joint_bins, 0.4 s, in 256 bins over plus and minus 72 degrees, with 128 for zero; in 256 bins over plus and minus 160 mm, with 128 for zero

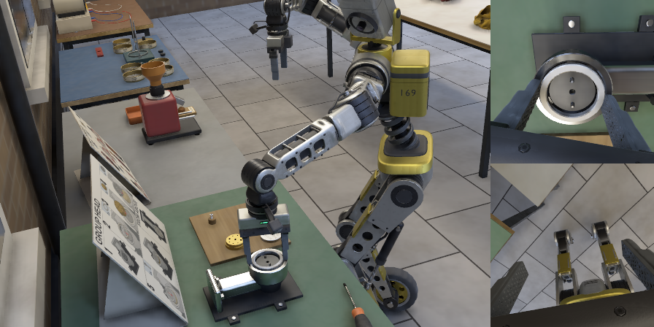R joints 121 14 -86 96 -58 97 -95, 341 9 1131, 0 0 -100, 0 -100 0, 110. L joints 23 105 -52 55 -62 76 -118, 213 733 935, 0 0 -100, 94 34 0, 71. Torso joints 386. Base. Camera -104 1718 1709, 29 -84 -46, -95 -28 -10

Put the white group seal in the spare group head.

128 128 128 128 128 128 128 255 128 128 128 128 128 128 128 200 128 128 128 128
